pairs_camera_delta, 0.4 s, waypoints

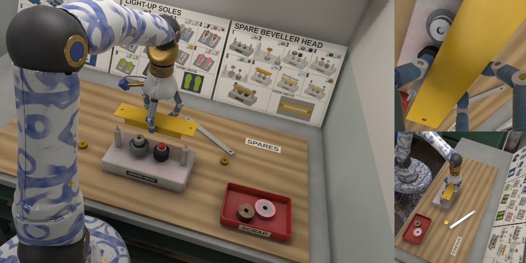R -109 -38 858, -14 73 67, 25 -63 73, 60, tips 0 -46 147, 27 20 145, -27 21 145. Base. Camera 721, 13 -73 -67

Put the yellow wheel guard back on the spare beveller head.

position x=-8 y=+23 z=-11 rotation rx=-0.1 ry=+0.5 rz=-0.5 grip=-15 thumb thumb_x=+0 thumb_y=+18 thumb_z=-3 index index_x=-3 index_y=-12 index_z=-2 middle middle_x=+3 middle_y=-13 middle_z=-3 | base forward=+0 left=+0 turn_left=+0.0
